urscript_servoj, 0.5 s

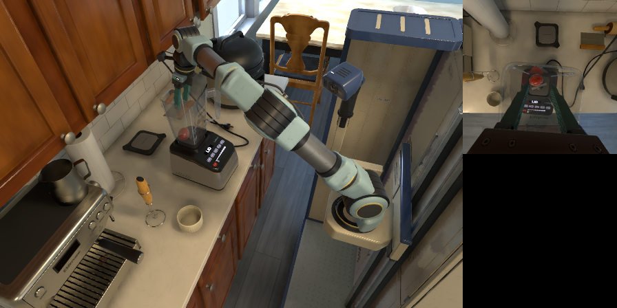R joints 69 43 -67 64 47 83 150, 45 -774 335, -1 -25 -97, -100 8 -1, 46. Torso joints 718. Camera 816 -263 985, -64 -28 -71, -36 93 -4
servoj([1.1981, 0.7491, -1.1778, 1.1125, 0.8173, 1.4450, 2.6095])
rq_move(108)
set_torso([0.718])

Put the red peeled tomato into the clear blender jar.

servoj([0.9303, 0.4895, -1.3404, 1.3480, 0.7848, 1.1860, 2.5543])
rq_move(0)
